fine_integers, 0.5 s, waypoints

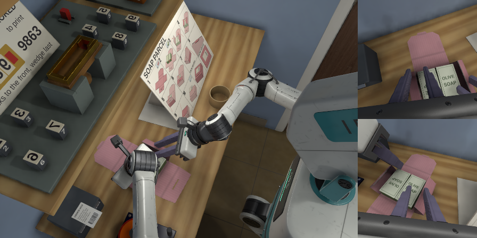R 547 7 68, 67 27 -69, 31 -95 -6, 32. L 610 118 68, 46 -12 -88, -14 -99 7, 33. Base. Camera 262 387 980, 26 -48 -84, -89 -46 -1
54661,737,6828,-27012,-3993,-11353,3217,60977,11793,6834,29467,-1838,7395,3250,0,0,0

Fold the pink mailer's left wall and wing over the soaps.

54165,2609,6778,-25266,-5300,-12699,3203,60905,9684,6778,29208,-2613,7532,3232,4,0,0
